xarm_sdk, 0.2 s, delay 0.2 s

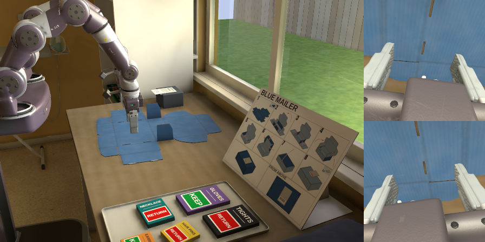R 456 -111 94, 0 10 -99, 1 -99 -10, 85. L 456 149 95, 2 -11 -99, 1 -99 11, 85. Base. Camera 321 -1429 667, 23 89 -39, 97 -25 -1
right.set_servo_cartesian([455.9, -110.7, 94.1, -174.1, -0.3, 0.7])
right.set_gripper_position(765)
left.set_servo_cartesian([456.1, 148.6, 95.1, 173.7, -1.2, 0.5])
left.set_gripper_position(766)
base.move(0.0, 0.0, 0.0)

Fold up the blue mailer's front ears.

right.set_servo_cartesian([379.2, -137.1, 50.4, -176.5, 0.2, 0.7])
right.set_gripper_position(838)
left.set_servo_cartesian([380.2, 173.3, 49.7, 176.2, -0.4, 0.5])
left.set_gripper_position(838)
base.move(0.2, 0.0, 0.0)
